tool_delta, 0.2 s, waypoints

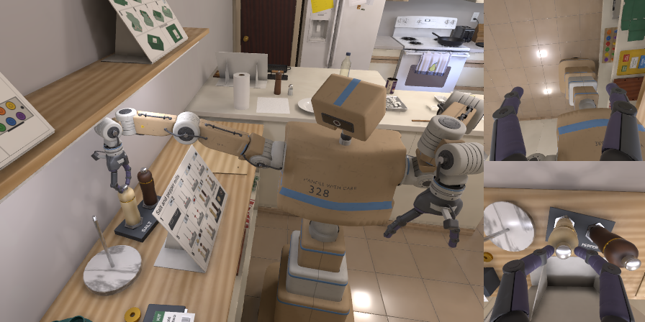R -432 684 844, 0 100 0, 16 0 99, 31, tips 0 -24 146, 0 23 147. L 445 559 491, 0 100 0, -98 0 20, 126, tips 0 75 146, 0 -74 147. Base. Camera 902, 0 56 83, 100 -1 0

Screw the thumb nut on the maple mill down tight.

R501499501500500500492t500504500i500495500 L500500500 B500500500
